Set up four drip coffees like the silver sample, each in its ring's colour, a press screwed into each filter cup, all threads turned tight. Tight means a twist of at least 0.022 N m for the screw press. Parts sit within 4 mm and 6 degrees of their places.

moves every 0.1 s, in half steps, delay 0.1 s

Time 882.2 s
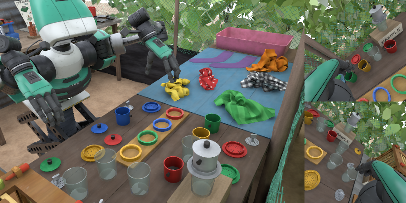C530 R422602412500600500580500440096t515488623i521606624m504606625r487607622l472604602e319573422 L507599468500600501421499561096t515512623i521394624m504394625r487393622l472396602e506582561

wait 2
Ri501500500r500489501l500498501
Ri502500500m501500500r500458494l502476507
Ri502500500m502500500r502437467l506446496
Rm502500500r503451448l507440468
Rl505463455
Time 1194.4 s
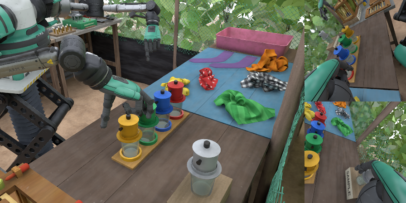C530 R484589386500600500590500544096t515488623i524606624m507606626r490540566l479539560e381552363 L496605544500600500508500600072t515512623i515395624m506456574r490460566l479461560e425560600

hold
hold
hold
hold
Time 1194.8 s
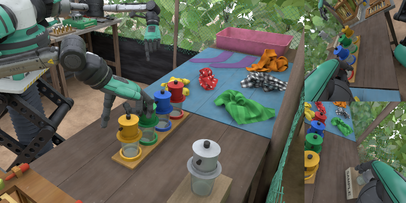C530 R484589386500600500590500543096t515488623i524606624m507606626r490540566l479539560e381552363 L496605544500600500508500600072t515512623i515395624m506456574r490460566l479461560e425560600

hold
hold
hold
hold
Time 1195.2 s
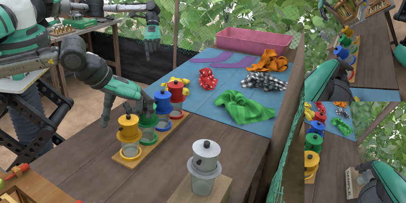C530 R484589386500600500590500543096t515488623i524606624m507606626r490540566l479539560e381552363 L496605544500600500508500600072t515512623i515395624m506456574r490460566l479461560e425560600

done
